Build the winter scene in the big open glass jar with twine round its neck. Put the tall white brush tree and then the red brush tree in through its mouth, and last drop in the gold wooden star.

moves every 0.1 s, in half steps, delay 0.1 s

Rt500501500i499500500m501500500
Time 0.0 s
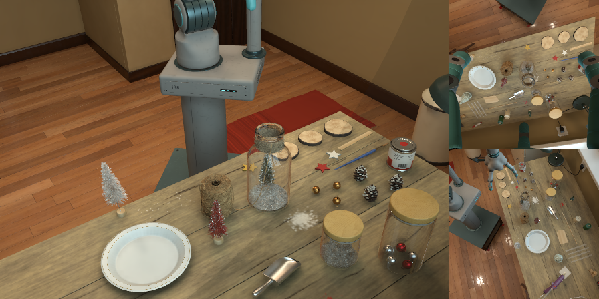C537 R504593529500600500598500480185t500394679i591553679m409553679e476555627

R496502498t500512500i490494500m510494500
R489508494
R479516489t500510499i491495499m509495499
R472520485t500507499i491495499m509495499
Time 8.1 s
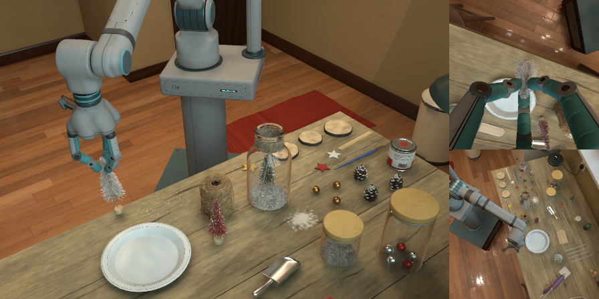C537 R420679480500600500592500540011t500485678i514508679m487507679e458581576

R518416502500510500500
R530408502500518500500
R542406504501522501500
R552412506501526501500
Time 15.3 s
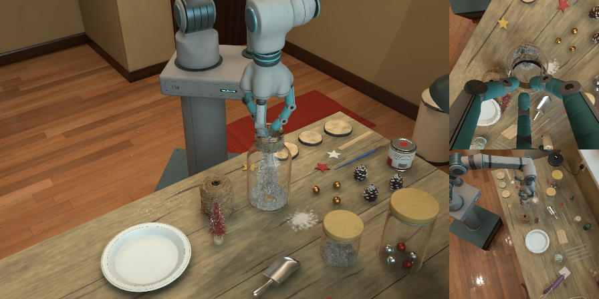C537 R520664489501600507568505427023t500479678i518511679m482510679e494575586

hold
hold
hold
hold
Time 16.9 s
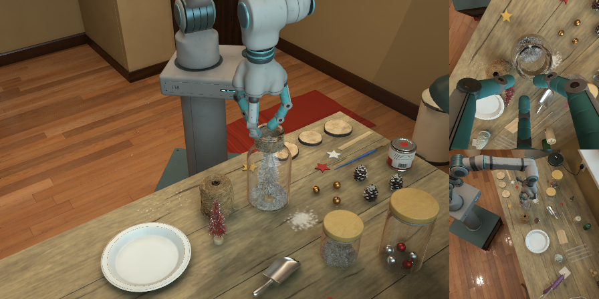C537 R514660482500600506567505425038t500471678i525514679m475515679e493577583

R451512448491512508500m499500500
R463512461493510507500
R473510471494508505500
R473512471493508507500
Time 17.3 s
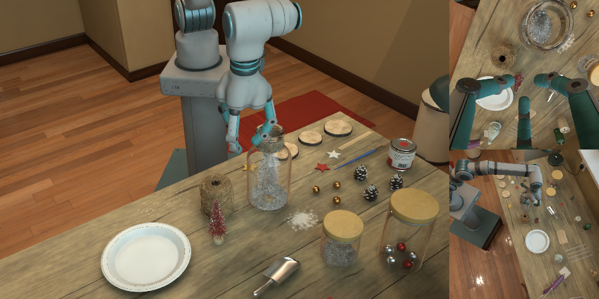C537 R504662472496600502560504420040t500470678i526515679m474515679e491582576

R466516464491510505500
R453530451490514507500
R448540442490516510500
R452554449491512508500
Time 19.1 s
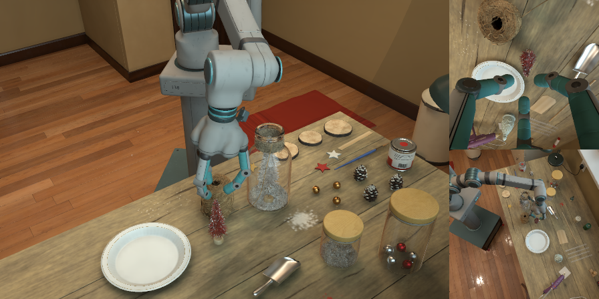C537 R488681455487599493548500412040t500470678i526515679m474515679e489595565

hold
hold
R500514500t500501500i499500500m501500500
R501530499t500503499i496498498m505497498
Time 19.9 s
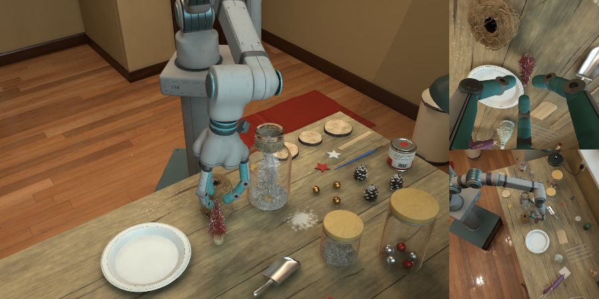C537 R489691455487599493548501412033t500473678i522513678m478513678e490598564

R500528500t500499500i501501500m499500500
R500522500t500503499i497498499m504498499
R500512500t500504499i495497498m505497498
hold
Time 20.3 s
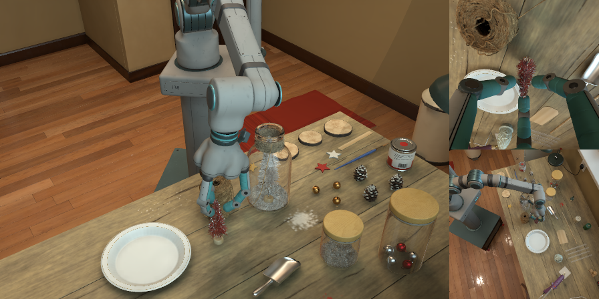C537 R489696455487599493548500412029t500475678i521512678m479512678e490599563

Rt500498501i502501501m497502501
Rt500501501i500500502m500500502
hold
Rt500503501i498499501
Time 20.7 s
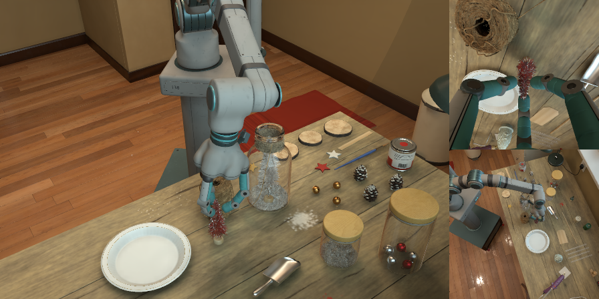C537 R489696455487599493548500412025t500477678i519511678m481511679e490599563

Rt500504500i497498500m504498500
Rt500504500i496498500m504498500
Rt500505500i496498500m504498500
Rt500504500i496498500m504498500
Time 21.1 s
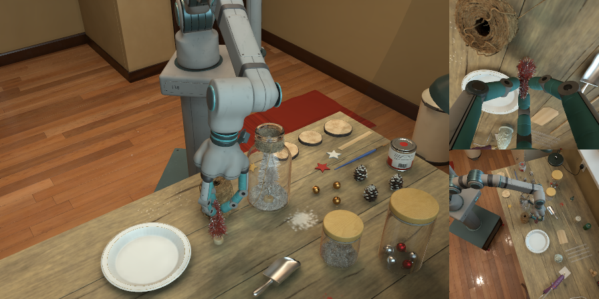C537 R489696455487599493548500412017t500481678i516509679m485509679e490599563

Rt500504500i496498500m504498500
Rt500501500i498499499m502499499
Rt500504498i495497496m506497496
Rt500504497i494496495m507496495
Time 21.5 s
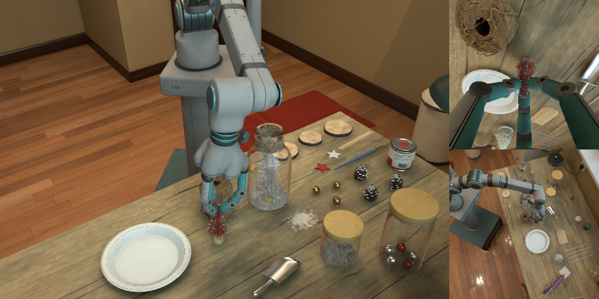C537 R489696455487599493548500412013t500484679i514508679m486508679e490599563

Ri494496496m506496496
Ri494497497
Rm505497497
hold
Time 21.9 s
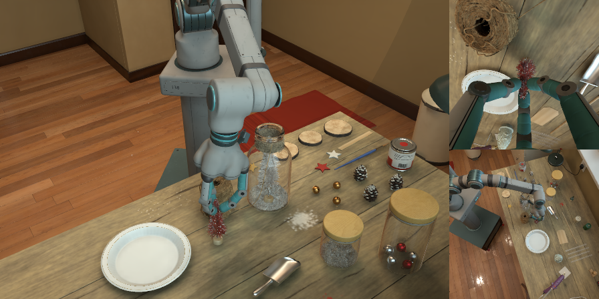C537 R489696455487599493548500412012t500484678i514508678m487507678e490599563

Ri495498498m504498498
hold
hold
hold
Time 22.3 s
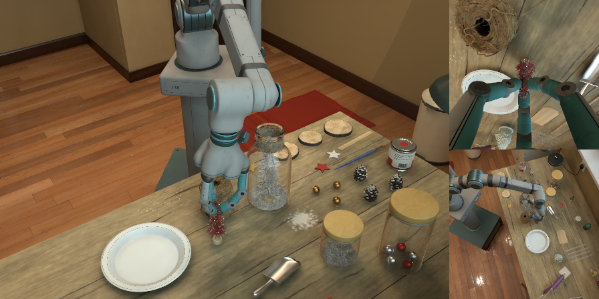C537 R489696455487599493548500412012t500484678i514508678m487508678e490599563

hold
R500484500
R501464501
R501442501500502500500
R503430503500506500500i497498498m503498498
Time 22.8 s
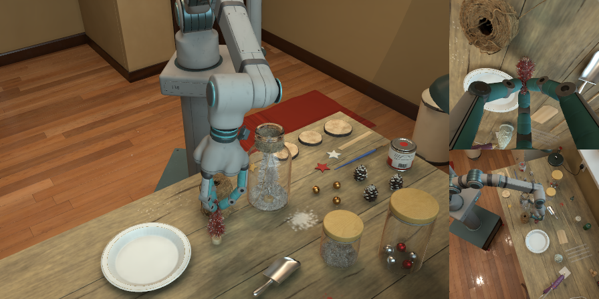C537 R489691455487599493548500412009t500485677i512507678m488507678e490597564

R507412507500510500500
R512402513500516500500
R516396517500520500500m504498498
R522400523501522501500i496498498
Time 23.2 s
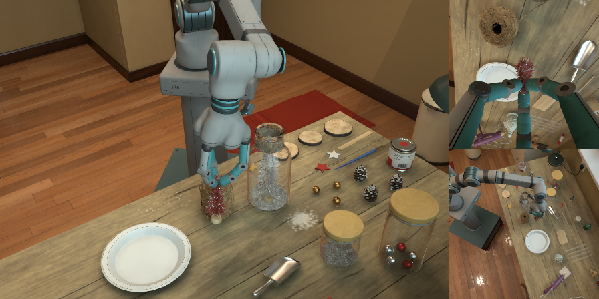C537 R491671457486599493539499408008t500485677i512507677m489506677e490590568

R530404532501524501500
R537408536501526499500
R538416541501526499500
R541428544501524501500t500503499
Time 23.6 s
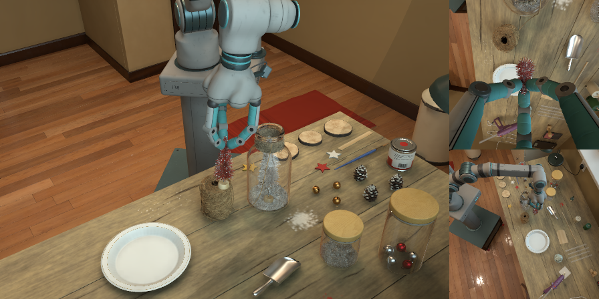C537 R498650464486599496521499402008t500485677i512507677m489506677e492585574

R538444541501520501500
R532460533501516499500
R523474525501510499500
R521478522503508500500
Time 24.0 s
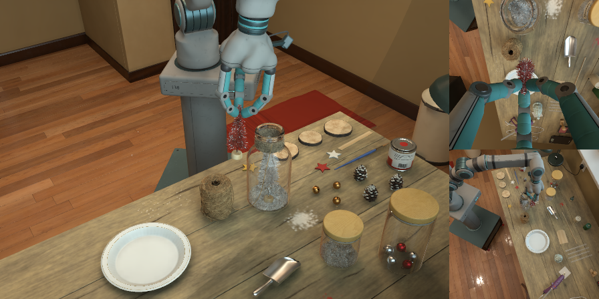C537 R505639473485599498507499400008t500486677i512507677m489506677e494581579

R526474528503510500500
R534466536500514500500
R547458549500516500500
R552460558500516500500
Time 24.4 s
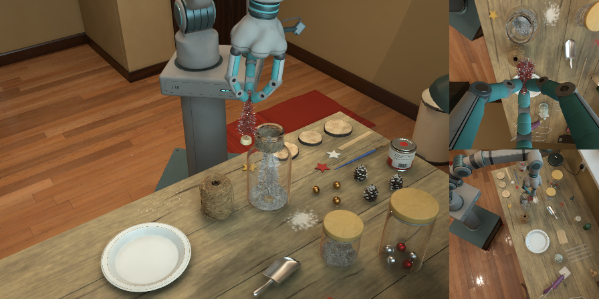C537 R511633478485599500500500400008t500486677i512507678m489506677e495578582

R549478555500514500500
R541500544501510499500
R526520528
R511528512
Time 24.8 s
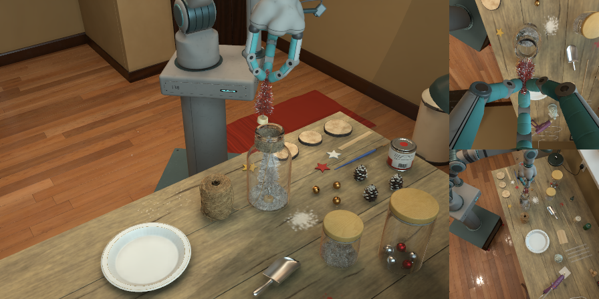C537 R521629490485599501489499401008t500486677i512507678m489506677e497573590

R503520503
hold
R500500500500502500500
hold
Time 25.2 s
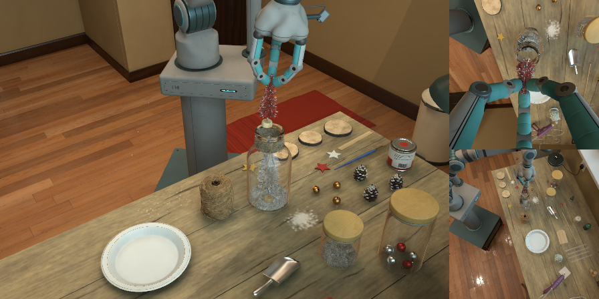C537 R523633491485599502489500401008t500486677i512507678m489506677e497573591

R499498501500500500500
hold
R500500500
hold
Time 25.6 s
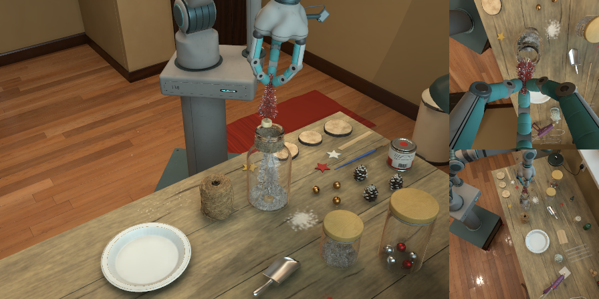C537 R523632492485599502488500401008t500486677i512507678m489506677e497572591

hold
hold
hold
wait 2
R490512498499500487500
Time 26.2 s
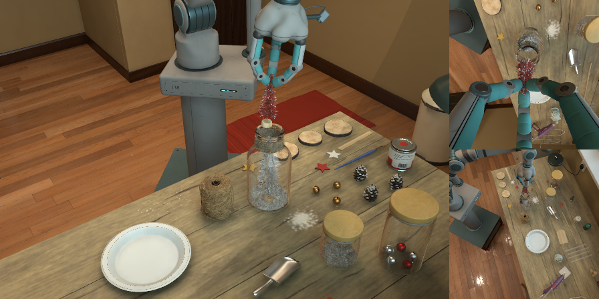C537 R523633492485599502488500401008t500486677i512507678m489506677e497572591

R482524498498498474500
R479526498499498473500
R480528499501500477500
R480530499502500479500
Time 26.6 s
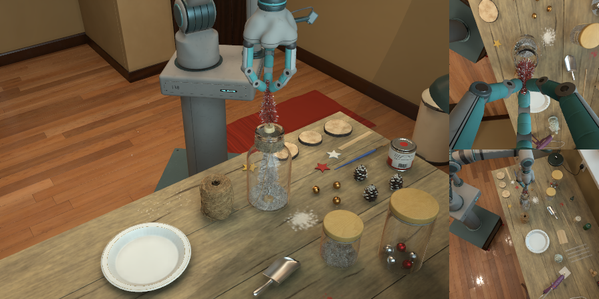C537 R520638491501600501489502401008t500486677i512507678m489507677e490569594

R482528498501500480500i497497498m503498498
R482530498502496482500
R484530498500490483500
R489530497500486486500
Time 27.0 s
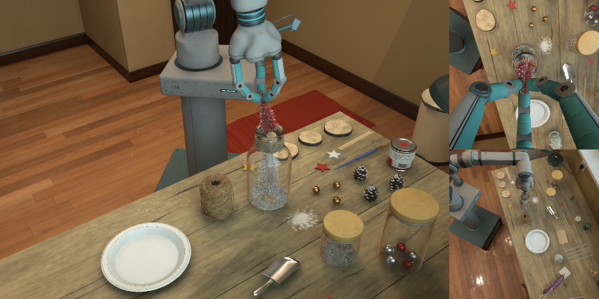C537 R516645491516599503492504400008t500486678i512507678m489506677e486569594

R490526495500482486500
R495522494500476489500
R497518491500470494500
R500514492500468497500
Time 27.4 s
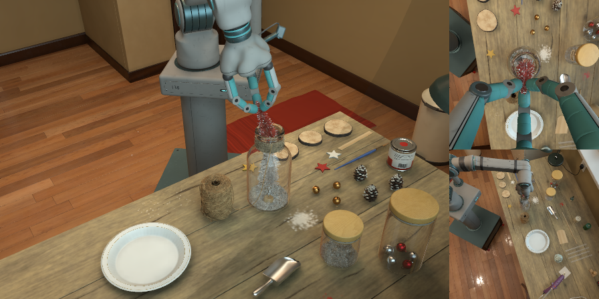C537 R515650490524597506509504400008t500486678i512507678m489506677e485571590

R502512493500468497500
R502506493499468499500
R503502492499468499500
R504500493499468499500
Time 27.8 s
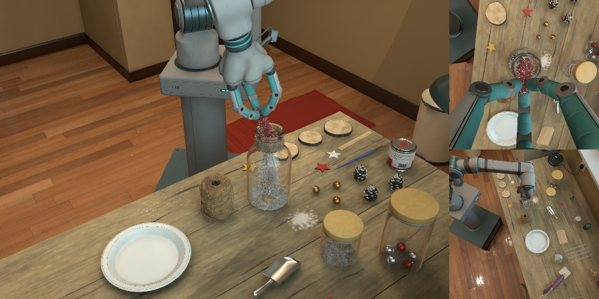C537 R515652488523597512533504406008t500486678i512507678m489506677e486574585

R504502493499468499500
R504502493499466499500
R504500493500466500500
R506500495500468500500
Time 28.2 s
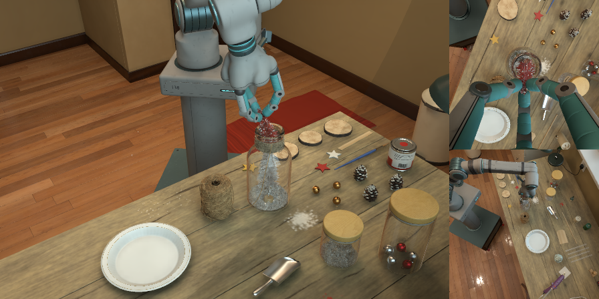C537 R516653487520597517556502417008t500486678i512507678m489506677e488578580

R506500495499468499500t500504498m502498499
R506500495499468499500
R507500496499468499500
R507500496499468499500
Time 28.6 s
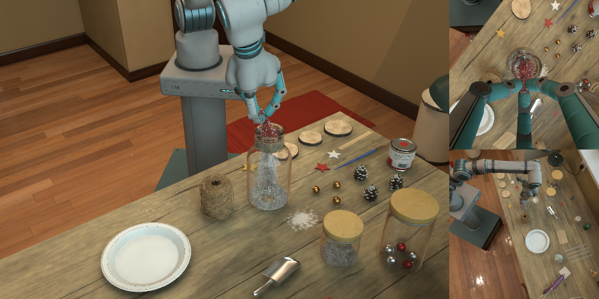C537 R517653486517597520573502432008t500486677i512507678m489506677e490581577

R507498496500468500500
R507500496500468500500
R507500496499468499500
R507500496499468499500
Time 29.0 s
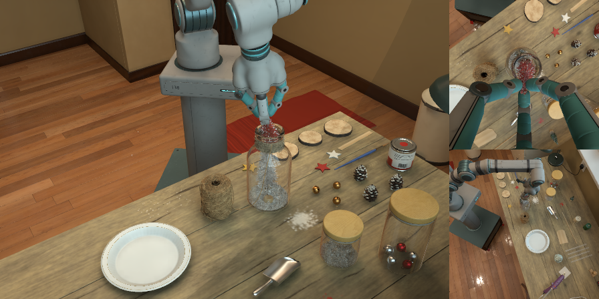C537 R519653485512597523588501452008t500486677i512507678m489506677e493585574

R507500496499468499500
R509502497501468499500
R507498499501470499500
R504500499500482500500
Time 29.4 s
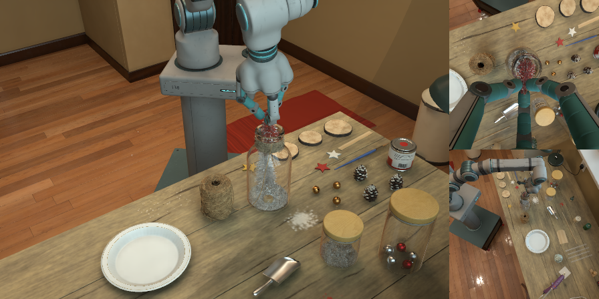C537 R521653484507596525598499478008t500486677i512507678m489506678e496589571

hold
hold
R500500500500500500500
hold
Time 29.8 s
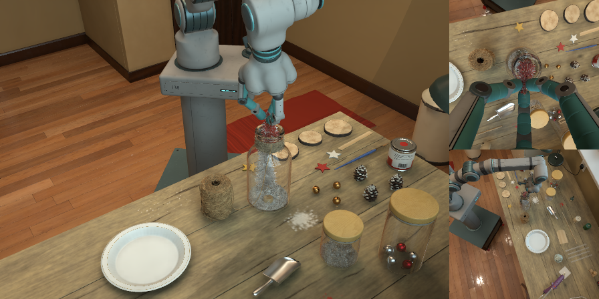C537 R521653484505597526599499483008t500486677i512507678m489506678e496590571

hold
hold
Ri496499498
hold
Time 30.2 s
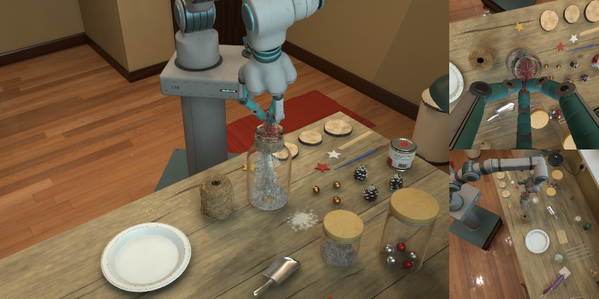C537 R521653484505597526599499483008t500486677i512507678m489506678e496590571

hold
hold
hold
hold
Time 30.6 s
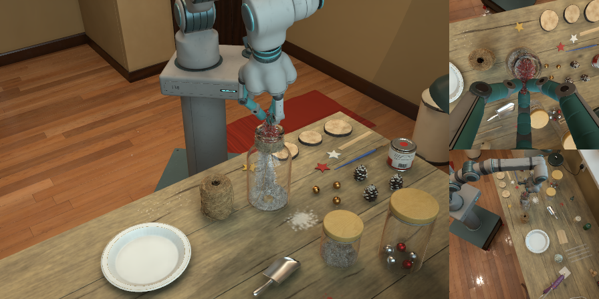C537 R521653484505597526599499483008t500486677i512508678m489506678e496590571

hold
hold
hold
hold
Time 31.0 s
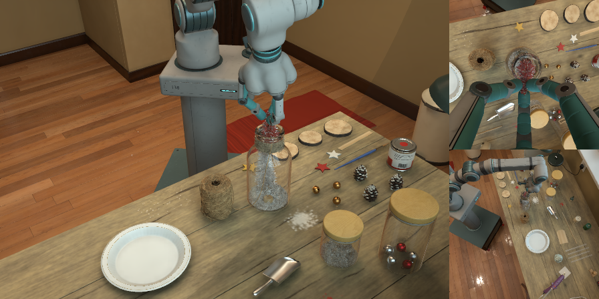C537 R521653484505597526599499483008t500486677i512508678m489506678e496590571

Ri497497498
hold
hold
hold
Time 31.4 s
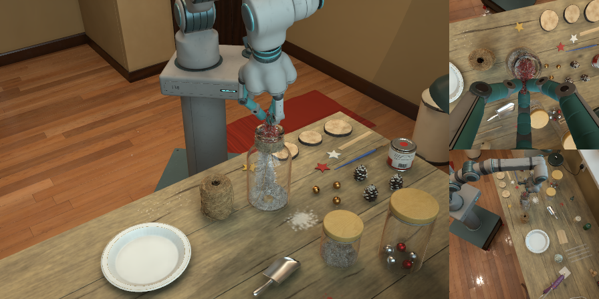C537 R521653484505597526599499483008t500486677i512507678m489506678e496590571

hold
hold
hold
hold
